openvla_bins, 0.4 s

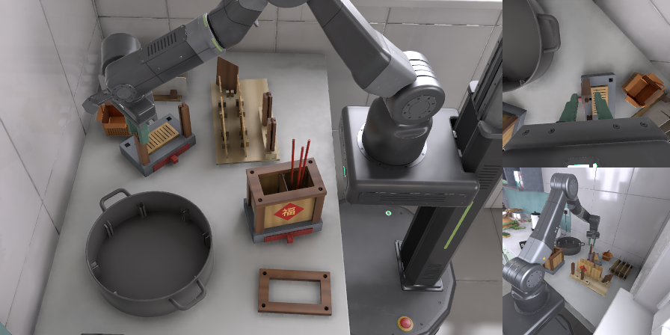R -253 -76 1259, -1 61 79, -68 -59 44, 31. Camera 1893, 1 -61 -79

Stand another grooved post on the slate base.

168 102 105 128 141 145 78
